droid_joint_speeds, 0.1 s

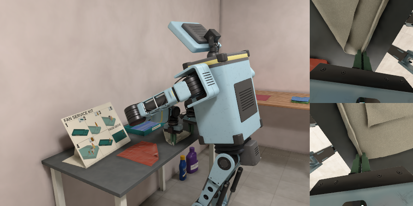R joints 61 34 -86 127 49 -95 7, 259 -106 14, 0 0 -100, 99 -11 0, 5. L joints 75 33 -102 128 55 -84 17, 256 107 14, 0 0 -100, -99 -15 0, 3. Torso joints 493. Base. Camera -615 1290 635, 63 -74 -24, -77 -64 -4

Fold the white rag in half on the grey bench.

[0.00, 0.00, 0.00, 0.00, 0.00, 0.00, 0.00, 0.95, 0.00, 0.00, 0.00, 0.00, 0.00, 0.00, 0.00, 0.95, 0.000, 0.000, 0.000, 0.00]
